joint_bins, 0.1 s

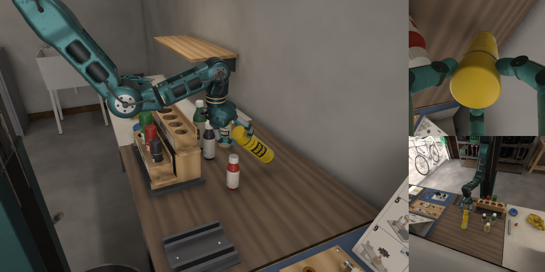R joints 1 24 85 0 -111 -9, 599 6 189, 62 9 -78, 77 11 62, 48, tips 0 -33 152, 28 16 152, -28 16 152. Torso joints 841. Base. Camera 269 -741 619, 24 85 -47, 96 -27 -1

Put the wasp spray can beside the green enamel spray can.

126 125 137 150 127 164 58 128 128 128 128 128 128 128 128 128 128 128 128 128
